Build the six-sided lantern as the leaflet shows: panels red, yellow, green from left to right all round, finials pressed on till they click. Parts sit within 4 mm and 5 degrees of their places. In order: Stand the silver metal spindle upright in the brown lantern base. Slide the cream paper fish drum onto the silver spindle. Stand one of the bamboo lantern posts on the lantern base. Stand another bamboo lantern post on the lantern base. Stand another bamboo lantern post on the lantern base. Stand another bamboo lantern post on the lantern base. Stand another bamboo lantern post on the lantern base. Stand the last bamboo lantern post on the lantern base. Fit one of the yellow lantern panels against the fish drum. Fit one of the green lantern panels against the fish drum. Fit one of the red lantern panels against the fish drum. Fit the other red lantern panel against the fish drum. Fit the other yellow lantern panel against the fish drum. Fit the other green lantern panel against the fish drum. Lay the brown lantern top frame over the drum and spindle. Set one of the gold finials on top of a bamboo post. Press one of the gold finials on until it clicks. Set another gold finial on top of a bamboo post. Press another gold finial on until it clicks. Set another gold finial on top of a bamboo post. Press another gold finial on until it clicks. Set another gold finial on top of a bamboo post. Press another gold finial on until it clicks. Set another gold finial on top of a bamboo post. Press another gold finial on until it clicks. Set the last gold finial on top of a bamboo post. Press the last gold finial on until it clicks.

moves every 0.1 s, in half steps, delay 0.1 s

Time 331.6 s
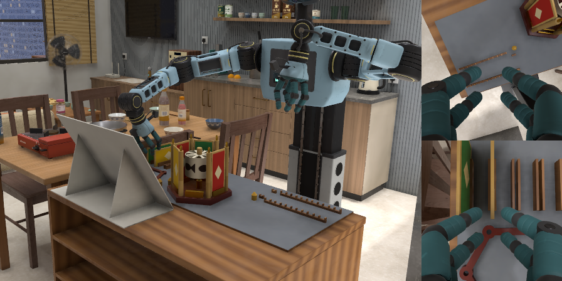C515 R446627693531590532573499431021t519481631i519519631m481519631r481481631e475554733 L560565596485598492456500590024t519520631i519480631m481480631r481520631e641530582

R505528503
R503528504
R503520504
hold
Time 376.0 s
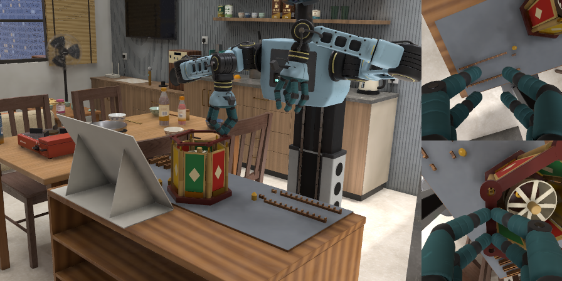C515 R512592632500600500406500466000t518492628i519506629m481506629r481492628e481551700 L560565596485598492456500590024t519520631i519480631m481480631r481520631e640530582

R502500501498500504500
R502500501498498508500
R504502500497498510500
R504502500497498510500
R504500502498500508500
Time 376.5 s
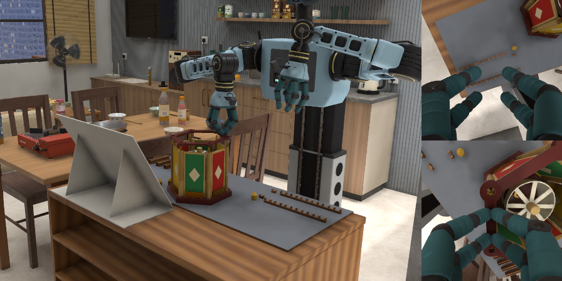C515 R512593631497600499406497466000t518492628i519506629m481506629r481493628e481551700 L560565596485599492456500590024t519520631i519480631m481480631r481520631e641530582

hold
hold
hold
hold
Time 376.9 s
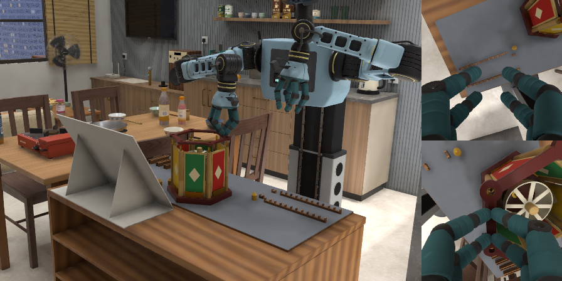C515 R513593631493600499406493466000t518492628i519506629m481506629r481493628e482550699 L560565596485598492456500590024t519520631i519480631m481480631r481520631e641530582

hold
hold
R500500504
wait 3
R498498504499500502500
hold
hold
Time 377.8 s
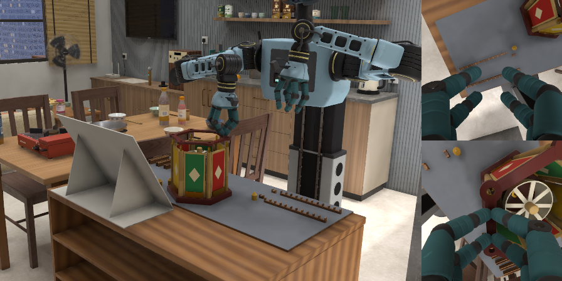C515 R512593631493600499406493466000t518492628i519506629m481506629r481493628e482550699 L560565596485598492456500590024t519520631i519480631m481480631r481520631e640530582

hold
R501504503
R501510503
R501514503
R501516503
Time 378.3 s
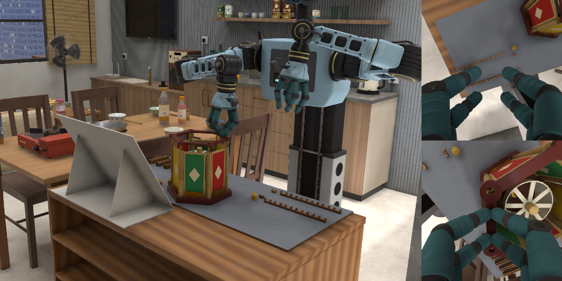C515 R512594632492600499406492466000t518492628i519506629m481506629r481493628e481551700 L560565596485598492456500590024t519520631i519480631m481480631r481520631e640530582

R501518503
R501520503e499500502
R501518503e499500502
R501514503
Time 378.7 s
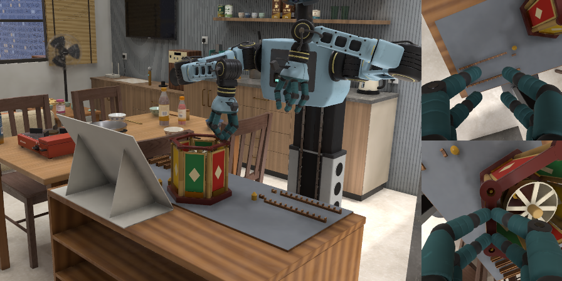C515 R512597631492600499406492466000t518492628i519506629m481506629r481493628e482552700 L560565596485598492456500590024t519520631i519480631m481480631r481520631e640530582

R501510503
hold
hold
hold
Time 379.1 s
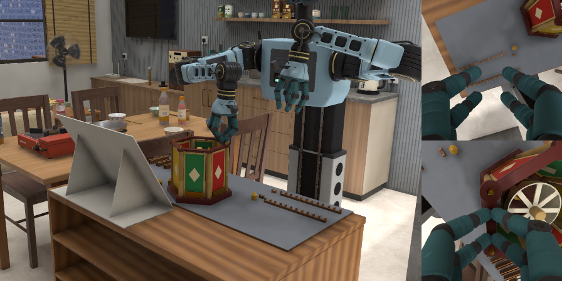C515 R512599631492600499406492466000t518492628i519506629m481506629r481493628e481552700 L560565596485598492456500590024t519520631i519480631m481480631r481520631e641530582

R501500503t500517490
R501502503t500510494i500481488m500481488r500519489
Rt500496500i500500498m500500498r500501499
Rt500486503i500514502m500514502r500487503
Rt500484504i500518503m500517503r500484503
R499498502t500486503i500516503r500482503
R499480502t500495500i500508501m500508501r500490501
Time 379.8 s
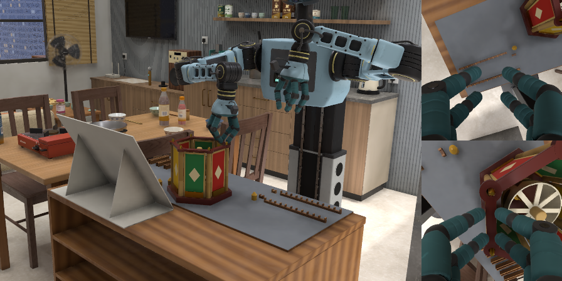C515 R512599631492600498406492466017t518482631i519515630m481515630r481485630e482552700 L560565596485598492456500590024t519520631i519480631m481480631r481520631e641530582

R501460503m500503500r500497500
R500440504497498501500t500501500r500501500
R495432506499494502500t500501500e493458501
R484446510499486502500e487452512
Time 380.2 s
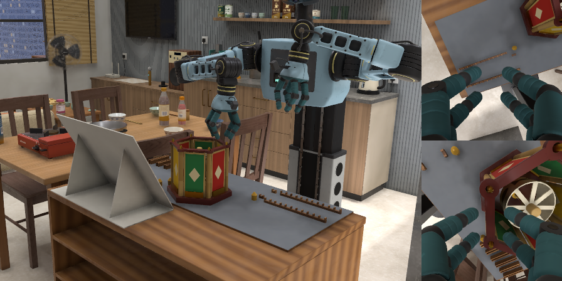C515 R512594631492600498406492466030t518477631i519523631m481523631r481476631e481550700 L560565596485599492456500590024t519520631i519480631m481480631r481520631e640530582

R472468515501476503500
R461490520500466504500
R454502524500458504500
R451508527499454506500
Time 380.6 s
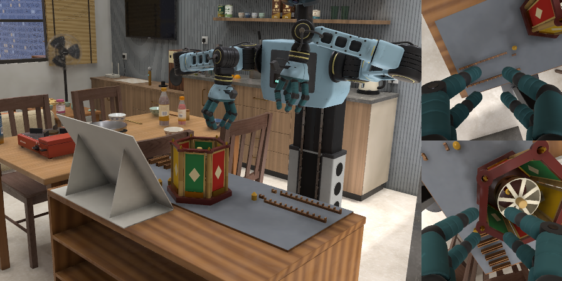C515 R508587633491600497411490455029t518477631i519523631m481523631r481477631e479544703 L560565596485598492456500590024t519520631i519480631m481480631r481520631e640531582

R449510526497454505500
R449510526497454505500
R451510527499452506500
R452508525499452506500
